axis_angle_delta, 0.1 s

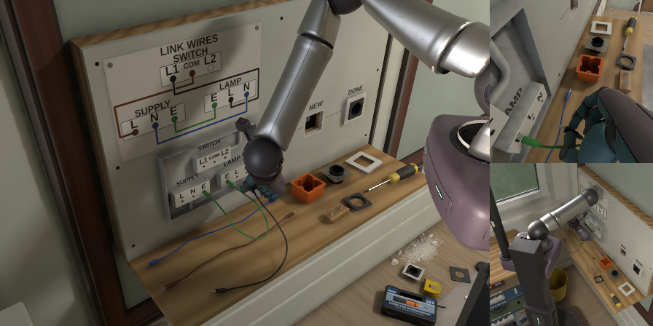R 484 -182 120, 53 -21 -83, -68 -69 -26, 0, tips 19 36 106, 19 55 108, 7 45 63, -10 43 56, -22 42 51. Base. Camera 381 665 802, 11 -81 -57, -99 -14 0

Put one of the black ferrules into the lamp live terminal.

position: 0.2 -0.1 -0.2; rotation: 0.57 -0.28 -0.77 0.2; thumb: 0.0 0.6 -0.2; index: 0.1 -0.7 -0.4; middle: 0.0 0.0 0.1; ring: 0.0 -0.1 0.0; little: 0.0 0.0 0.0
base: 0.0 0.0 0.0
